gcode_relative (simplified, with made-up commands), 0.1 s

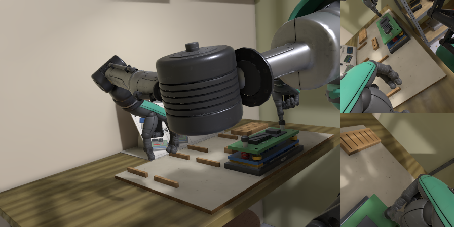R 376 -221 930, 1 -1 -100, 24 -97 1, 0, tips 15 41 124, 17 51 125, 6 43 72, -10 40 64, -21 39 58. L 406 313 951, 0 0 -100, 0 100 0, 48, tips 15 -15 124, 23 -78 125, 7 -78 126, -10 -40 66, -21 -39 59. Base. Camera -152 800 1178, 72 -67 -18, -70 -71 -9

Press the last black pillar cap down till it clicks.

T1 G91 G1 X-0.1 Y-0.3 Z-2.2 A0.0 B0.0 C0.0 S0.4
T1 M100 (thumb) 0.7 1.5 -1.3
T1 M100 (index) 0.5 -1.6 -1.8
T1 M100 (middle) 0.0 0.0 -1.1
T1 M100 (ring) 0.0 0.0 -1.2
T2 G91 G1 X0.0 Y0.0 Z0.0 A0.0 B0.0 C0.0 S48.2
